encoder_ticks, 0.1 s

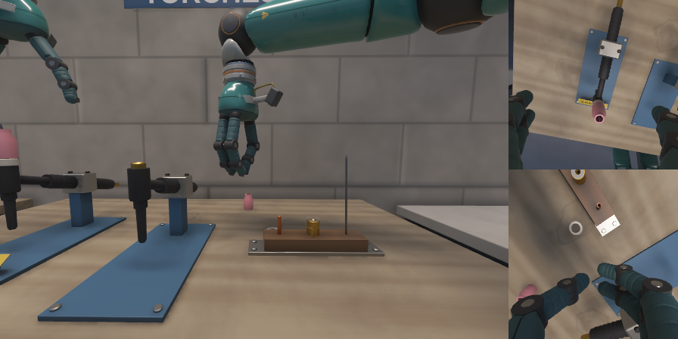R joints 124 43 -80 78 -77 92 102, 561 -46 132, 0 -1 -100, -76 65 -1, 9, tips 0 -13 145, 12 13 146, -12 13 146. L joints 127 70 -76 68 -77 109 -61, 581 315 257, 0 0 -100, 0 -100 0, 126, tips 0 75 145, 12 -74 147, -12 -74 147. Torso joints 392. Base. Camera 187 -14 161, 98 -15 -9, -15 -99 0
3458,2540,1134,2932,1172,3094,3210,9,0,-13,145,12,13,146,-12,13,146,3497,2848,1186,2823,1175,3285,1350,126,0,75,145,12,-74,147,-12,-74,147,392,0,0,2048

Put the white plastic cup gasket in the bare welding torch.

3459,2541,1134,2934,1172,3095,3211,14,0,-17,146,12,16,147,-12,16,147,3496,2849,1186,2824,1175,3285,1350,126,0,75,145,12,-74,147,-12,-74,147,392,0,0,2048
